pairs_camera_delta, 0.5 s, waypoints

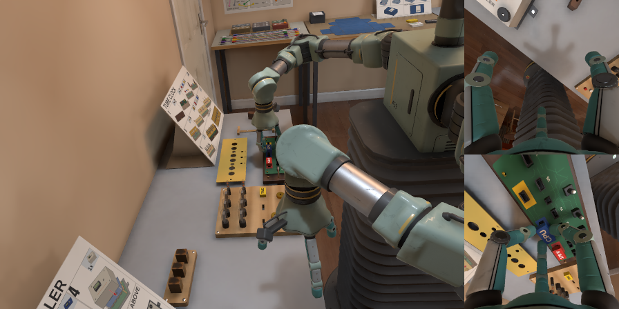R 127 -30 1261, 12 83 54, 44 45 -78, 24, tips 0 -19 146, 20 11 146, -16 10 146. L 136 191 659, 11 83 54, -91 -13 39, 142, tips 0 82 147, 71 -41 147, -71 -41 147. Base. Camera 732, -11 -83 -54

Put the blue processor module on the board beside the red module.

R: position x=-1 y=+1 z=+1 rotation rx=+0.4 ry=+2.5 rz=+1.6 grip=-15 thumb thumb_x=+0 thumb_y=+5 thumb_z=-2 index index_x=-7 index_y=-7 index_z=-4 middle middle_x=+3 middle_y=+1 middle_z=-1 | L: position x=+0 y=+0 z=+0 | base forward=+0 left=+0 turn_left=+0.0
